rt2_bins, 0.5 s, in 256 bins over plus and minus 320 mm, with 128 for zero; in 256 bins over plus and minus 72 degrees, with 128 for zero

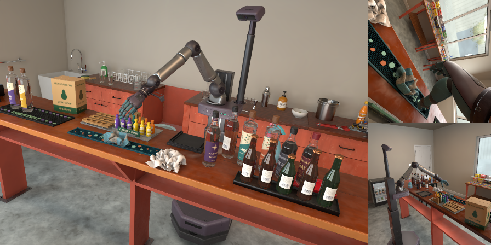R 649 -341 172, 13 -49 -86, 99 14 7, 94, tips 15 -8 124, 21 101 125, 4 101 125, -13 101 121, -28 100 105. Base. Camera 1817 421 674, -88 -32 -35, -37 92 9

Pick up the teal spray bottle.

0 140 116 111 166 138 123 6 128 128 128 128 128 128 128 128 128 128 128 128 128 128 128 128 128 128
